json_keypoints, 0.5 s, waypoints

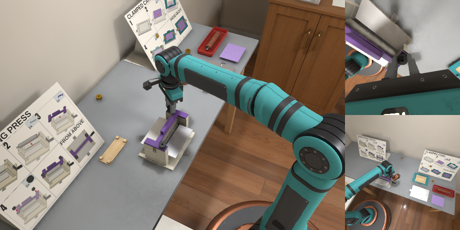R 560 -200 925, 0 0 -100, 80 -60 0, 26. Camera 176 519 1795, 31 -59 -75, -89 -46 -1
{"arm": {"points": [559.5, -200.3, 1045.1, 541.6, -186.4, 925.0, 578.2, -213.7, 925.1]}}

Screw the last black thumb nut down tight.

{"arm": {"points": [559.2, -200.9, 1044.8, 533.6, -183.3, 924.8, 585.4, -217.8, 924.9]}}
